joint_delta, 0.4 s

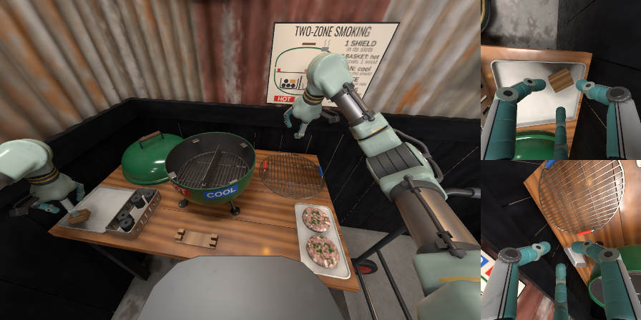R joints 82 26 -47 80 107 -138 -25, 661 -215 265, 42 0 -91, -37 91 -18, 40, tips 0 -28 146, 24 14 146, -24 14 147. L joints 46 73 -38 90 110 -125 -12, 429 592 87, 1 21 -98, -43 88 19, 56, tips 0 36 146, 31 -18 147, -31 -18 147. Torso joints 268. Base. Head 0 40. Camera 110 2 571, 76 0 -65, 0 -100 0

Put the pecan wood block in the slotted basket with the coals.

R500500500500501500500501t500500500i500500500m500500500 L511488506450498481406499t500500500i500500500m500500500 B500500500
